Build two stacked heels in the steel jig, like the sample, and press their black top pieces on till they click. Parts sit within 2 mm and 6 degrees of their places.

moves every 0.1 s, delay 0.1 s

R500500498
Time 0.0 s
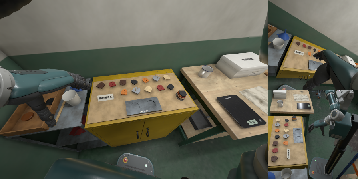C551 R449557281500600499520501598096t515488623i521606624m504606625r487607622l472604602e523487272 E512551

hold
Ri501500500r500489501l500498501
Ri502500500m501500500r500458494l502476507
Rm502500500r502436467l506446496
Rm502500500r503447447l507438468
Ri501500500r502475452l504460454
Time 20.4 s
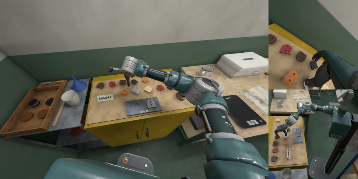C551 R483616364500600499494501600071t515504625i524589626m507590625r490540566l479539560e563571302 E512551

R474504525501502500500
R481507518
R487510512
R493512506
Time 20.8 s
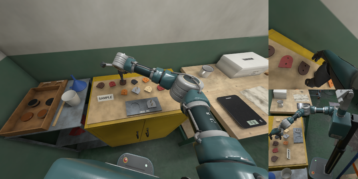C551 R473618374500600499496501600071t515504625i524589626m507590625r490540566l479539560e547571306 E512551

R497510502
R499505500
hold
hold
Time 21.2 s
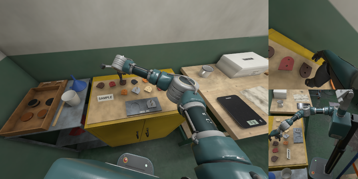C551 R472621375500600500496500600071t515504625i524589626m507590625r490540566l479539560e544573306 E512551

R500500499
hold
R501501499
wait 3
R499505499t500502500m500499500
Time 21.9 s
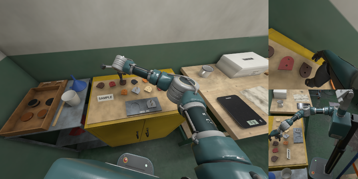C551 R472622375500600500496500600071t515504625i524589626m507590625r490540566l479539560e544574306 E512551

R499512499t500509500i500496500m500495499r500500498l500500498
R499519499t500501500i500500499m500499500r500499500l500500499
R500521500t500509500i500495500m500495500r500500498l500500499e497508498
R500520499t500498500i500499500m500500501r500500501l500500501e498507498
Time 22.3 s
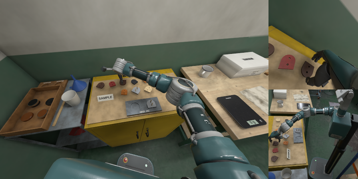C551 R472627375500600500496500600064t515508625i524587625m507587625r490540565l479539559e544576305 E512551

R499516499i500499500
R499512499i500501500m500501500
R499507499t500502500i500497500m500497500
R500504499t500509500i500491500m500491500
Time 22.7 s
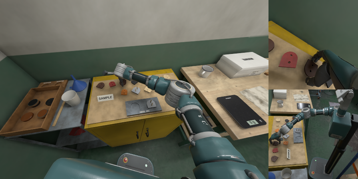C551 R472634376500600500497500600064t515508625i524586625m506586626r490540566l478539559e543579304 E512551

Rt500511500i500488500m500488500
R500500499t500511500i500490500m500493500
Rt500504499i500499500m500498499
Rt501517498i499495499m500495498r500500498l501501498
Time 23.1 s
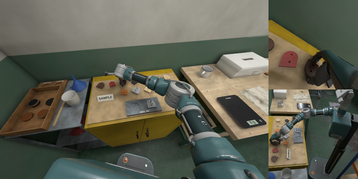C551 R472635376500600500496500600052t515512625i524578626m507579626r490540566l478539560e543580304 E512551

Rt503527494i499490498m499489496r500500497
Rt503529494i499486498m499486496l501500497
Rt502530493i499484497m499484496r500500497l501500498
Ri499483497r500500497l500500498
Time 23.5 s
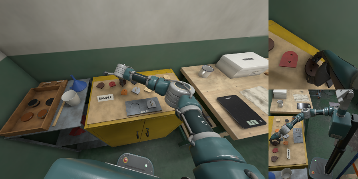C551 R472635375500600500496500600050t515515624i524580625m506579625r490540563l479539557e543580304 E512551

R499499498l500500498
Rr500500497l500500498
R499499499
Rr500501497l500501498
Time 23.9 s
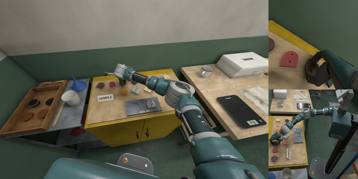C551 R472635375500600500496500600050t515514624i524579625m506579625r490540560l479540554e543580304 E512551

hold
R500496499
R500490499r500501498l500501498
R500483499
R500478498
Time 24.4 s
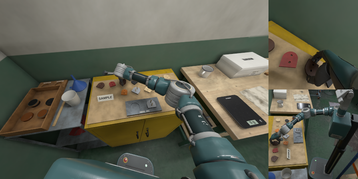C551 R472632375500600500496500600050t515514624i524579625m506579625r490541557l478541552e543578305 E512551

R501473497500498500500r499501499
R503468495500494500500e512485502
R507471493500487500500e520485501
R511478489500480500500e529488498
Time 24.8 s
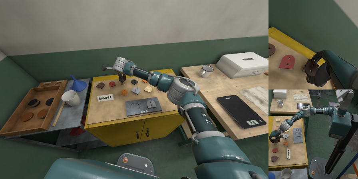C551 R473621374500600500491500600050t515514624i524579625m506579625r490542556l478541551e548572305 E512551

R514487485500475500500
R516493483500471500500
R517499482499468500500
R517500482499468500500
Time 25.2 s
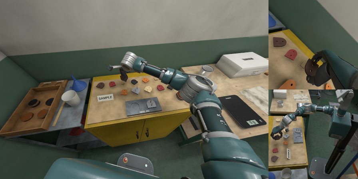C551 R479616369500600500455500589050t515514624i524579625m506579625r490542556l478541551e563571302 E512551

R516500482500468501500
R516500482500468500500
R517501482500467500500
R516500483500467500500
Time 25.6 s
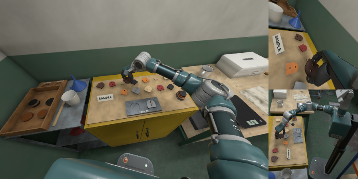C551 R486616361500600500420500560050t515514624i524579625m506579625r490542556l478541551e572574298 E512551

R516500483500468500500
R516500482499468500500
R517500481499467500500
R517500482500467499500e499502500
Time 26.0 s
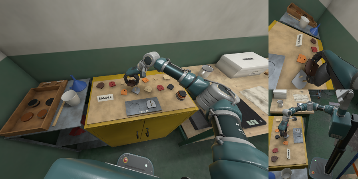C551 R493616354499600499402499518050t515514624i524579625m506579625r490542556l478541551e575576296 E512551

R516500482500468499500e498499501
R516500482500468500500e496498503
R516500482500468500500
R516500482500467500500
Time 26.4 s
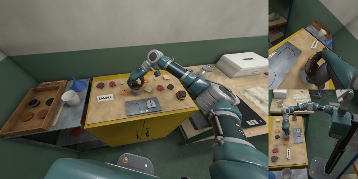C551 R500616347499600500404499472050t515514624i524579625m506579625r490542556l478541551e575576296 E512551

R516500482500467499500
R516500483500468499500
R516500483500468499500
R516499482500468499500e496493504
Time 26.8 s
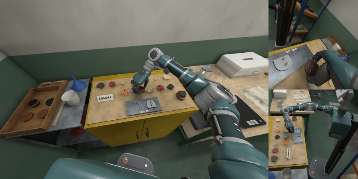C551 R508616340499600500427499432050t515514624i524579625m506579625r490542556l478541551e573576297 E512551

R516499482500468499500e499486504
R516499482500468499500e501479504
R516500482500468500500e503471504
R516500482500468500500e504466503
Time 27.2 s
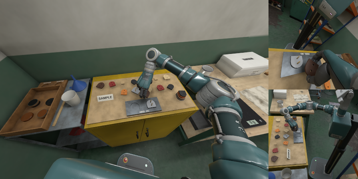C551 R515616333499600500465499406050t515514624i524579625m506579625r490542556l478541551e574568298 E512551

R515500483500470499500e501469503
R513500485500473499500e500472502
R510503489500479500500e500477501
R508506491499485500500
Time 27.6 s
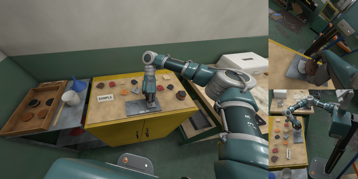C551 R521616327500600500502500400050t515514624i524579625m506579625r490542556l478541551e575558299 E512551

R505508494500490500500
R502511496500494500500e499502501
R500508498500497500500e499500501
hold
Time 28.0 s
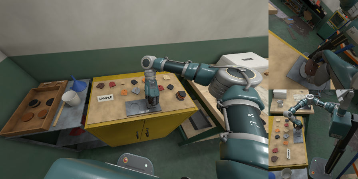C551 R523620325499600499518500402050t515514624i524579625m506579625r490542556l478541551e575556299 E512551

Rt500530493i498484497m500485496r500501500
hold
hold
R498500499
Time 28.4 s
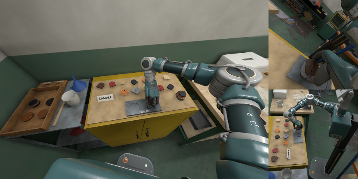C551 R523621325499600499519499402050t514514624i523579625m506579625r490543556l478541551e575555299 E512551

R498502498500500499500
R498504498t503530494m500485497
R498505498
R498505499
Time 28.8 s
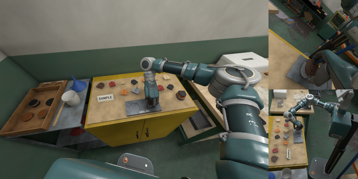C551 R523622324500600499519499402050t513514624i523579625m507579625r490543556l478541551e574556299 E512551

R499505499
R499505499
R499505499t504530493
R499505499
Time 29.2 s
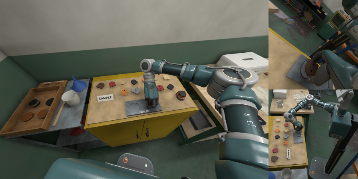C551 R523624324500600499519499402050t513514625i523579625m507579626r490543556l478541551e574557299 E512551

R499505499
R499505499
R499504499
R499504499
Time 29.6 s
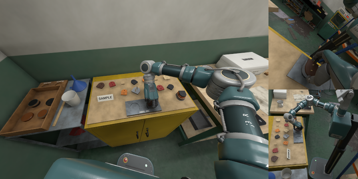C551 R523626324500600499519499402050t514514625i523579625m507579626r490543556l478541551e574559299 E512551

R498505499
R498505499
R499505499
R499505499
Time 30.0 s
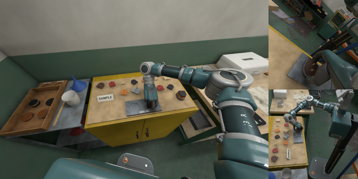C551 R523629324500600499519499402050t514514624i523579625m507579626r490543556l478541551e574560299 E512551

R499505499
R499504499t502516498i499492499m500492498
R499503499t500499500i500499500m500499500
Ri500501500m500501500
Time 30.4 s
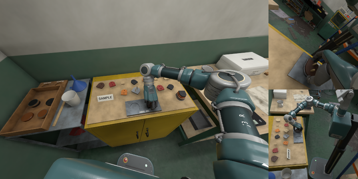C551 R523631324500600499519499402050t515513625i523579625m507579626r490543556l478541551e574561299 E512551

Rt500499500i500502500m500502500
Rt500499500i500503500m500503500
Rt500498500i500503500m500503500
Rt500494500i500507500m500506500r500499502l500499501
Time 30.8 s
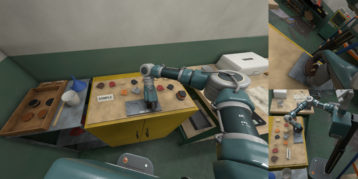C551 R523631324500600499519499402056t515511625i523581625m507581626r490543556l478541551e574561299 E512551

Rt500496500i500504501r500498506l501498505
Rm499503500r500499505l500499504
R499495500r500499503
R499488499t500501500r500500502l500500502e501491500
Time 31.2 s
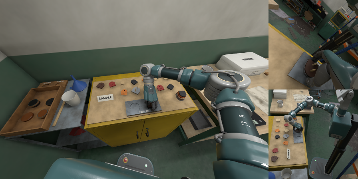C551 R523631324500600499519499402065t515507625i523586626m507586626r490541561l478540555e574561299 E512551

R499479499r500500502e500486501
R499472500r500501503
R500472502500502500500t500498500i500502500m500502500r500500502l501500502
R502479504500506500500r500500502
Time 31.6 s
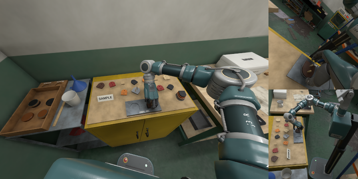C551 R523624324500600499519499402064t515507625i523586626m506586626r490541563l478540557e574557299 E512551

R505487509500513500500
R509492514500520500500r500499501l500500501
R512495518500526500500r500499501
R513497521500530500500
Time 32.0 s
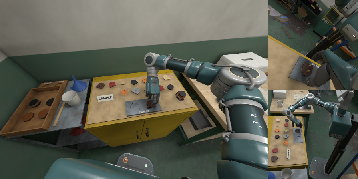C551 R526617329500600499498499400068t515505625i523588626m506588626r490541565l478540559e578555297 E512551

R514499523500533500500l501499501e509501496
R514500524500533499500e508501495
R514499524501533499500e508502496
R514500523501532500500e510502494
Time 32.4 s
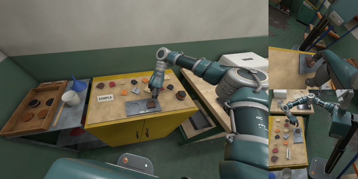C551 R532616339500600499453499412068t515505625i523588626m506588626r490540566l479539560e581556295 E512551

R514499523501532500500
R514499523500533500500
R513499523500533500500
R514500523501533500500e510502494
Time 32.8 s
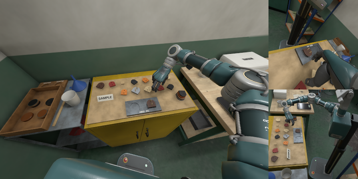C551 R538616348500600499421499438068t515505625i523588626m506588626r490540566l479539560e584556293 E512551

R514500523501532500500e510499492
R515499523501532500500e509498494
R514499523501532500500
R514499524501533500500
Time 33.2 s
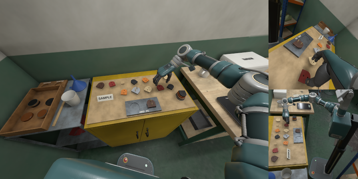C551 R545616359500600499401499486068t515505625i523588626m506588626r490540566l479539560e590556289 E512551

R513500523500533500500
R514500523500533499500
R514499523501532499500
R513498523501532500500
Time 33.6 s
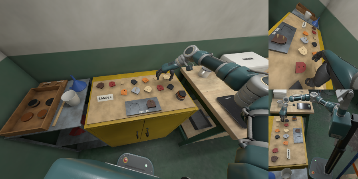C551 R550616368500600499404500528068t515505625i523588626m506588626r490540566l479539560e592556287 E512551

R514499523501533500500
R514499523500533499500e497485502
R513499523500533499500e494482504
R512498524501533500500e491484507
